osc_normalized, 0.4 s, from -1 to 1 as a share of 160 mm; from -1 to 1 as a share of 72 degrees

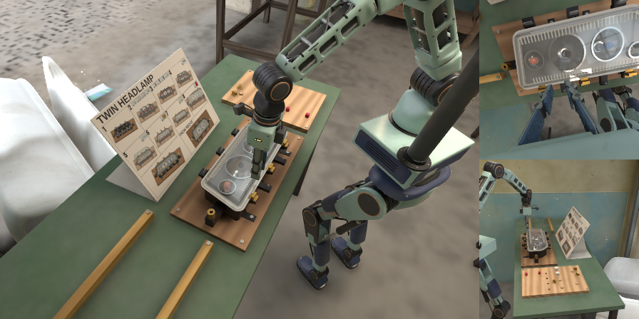R 119 514 131, 0 -1 -100, 61 -79 0, 29. Base. Camera -310 866 765, 56 -37 -74, -49 -87 6

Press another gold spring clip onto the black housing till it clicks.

[0.437, -0.400, 0.037, 0.000, 0.003, 0.085, 0.52, 0.000, 0.000, 0.000]
